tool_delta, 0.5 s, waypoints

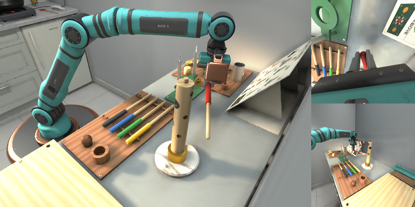R 205 443 704, -6 100 -3, 98 5 -19, 18. Camera 580, -1 61 79, 100 2 0

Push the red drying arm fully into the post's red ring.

R531431472502501500482
